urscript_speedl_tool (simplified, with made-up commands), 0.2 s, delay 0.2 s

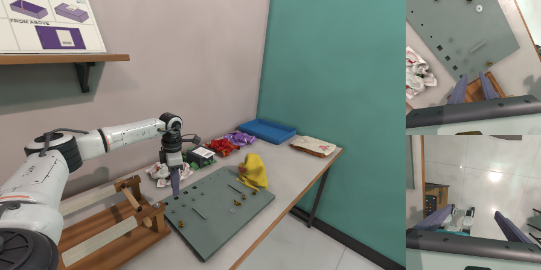R 356 195 27, 0 100 0, 66 0 -75, 128. L -104 469 561, 0 100 -1, 28 -1 -96, 35. Base. Head 49 24. Camera 610, 0 41 91, 100 0 0

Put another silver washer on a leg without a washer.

right: speedl(in_tool([0.000, 0.000, 0.000, 0.00, 0.00, 0.00]), a=5)
right: rq_move(0)
left: speedl(in_tool([0.232, 0.041, 0.022, 0.02, 0.01, 0.35]), a=5)
left: rq_move(184)
set_base([0.000, 0.000, 0.00])
set_head([0.00, 0.00])
